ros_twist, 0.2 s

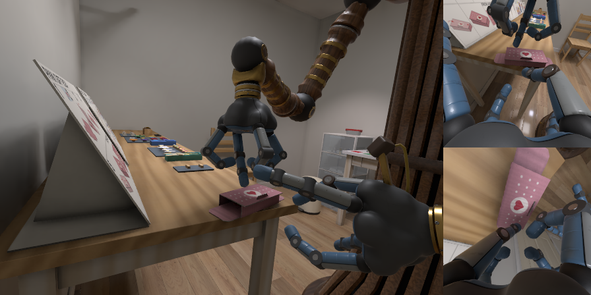R 607 -54 72, 5 19 -98, 9 98 19, 15, tips 0 0 179, 35 0 133, 0 35 132, -34 0 132. L 555 67 39, 31 -91 -29, -52 -42 74, 39, tips 0 27 179, 146 0 157, 0 -31 179, -146 0 157. Camera 841 352 211, -39 -91 -15, -92 38 7

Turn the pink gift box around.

right_twist: {linear: {x: -0.054, y: -0.020, z: 0.026}, angular: {x: -0.30, y: 0.09, z: -0.52}}
right_gripper: {position: 0.015}
right_thumb: {thumb_x: 0.000, thumb_y: 0.000, thumb_z: 0.000}
right_index: {index_x: 0.000, index_y: 0.000, index_z: 0.000}
right_middle: {middle_x: 0.000, middle_y: 0.000, middle_z: 0.000}
right_ring: {ring_x: 0.000, ring_y: 0.000, ring_z: 0.000}
left_twist: {linear: {x: 0.000, y: 0.039, z: -0.044}, angular: {x: -0.59, y: 0.97, z: -0.14}}
left_gripper: {position: 0.016}
left_thumb: {thumb_x: 0.000, thumb_y: -0.042, thumb_z: 0.001}
left_index: {index_x: 0.000, index_y: 0.000, index_z: 0.000}
left_middle: {middle_x: 0.000, middle_y: 0.041, middle_z: 0.001}
left_ring: {ring_x: 0.000, ring_y: 0.000, ring_z: 0.000}
